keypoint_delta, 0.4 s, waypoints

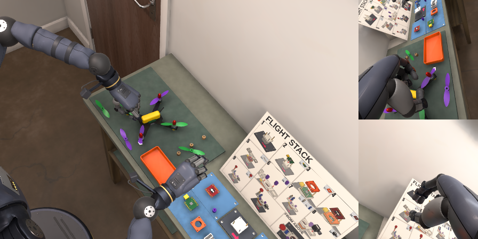R 126 1048 505, 62 58 53, 44 -82 37, 20, tips 15 29 124, 24 65 125, 6 65 125, -10 40 66, -21 39 60. L -116 1111 721, 0 100 0, -87 0 49, 10, tips 18 -29 106, 18 -65 107, 6 -44 74, -10 -41 66, -21 -39 60. Camera 1246, 5 84 54, 100 -6 0

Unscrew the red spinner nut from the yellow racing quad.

R500500500498504498502496502t500499500i500500500m500500500r500500500l501500500 L546550474497501501505501497t500500500i500500500m500500500r500500500l501500500
